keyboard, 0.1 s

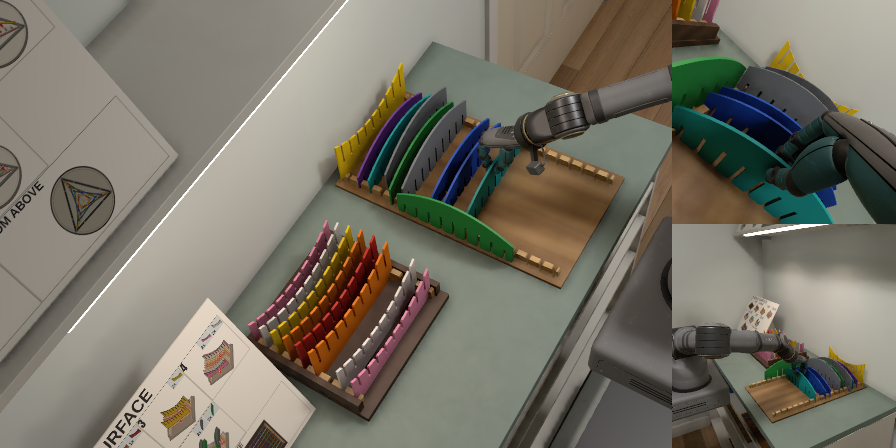R 102 1373 1013, -11 99 -4, -83 -7 55, 0, tips 13 32 104, 17 44 105, 4 45 105. Base. Camera 1453, -11 83 55, 99 14 0

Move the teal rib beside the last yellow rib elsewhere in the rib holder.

> z3 index 0 1 0 middle 0 1 0
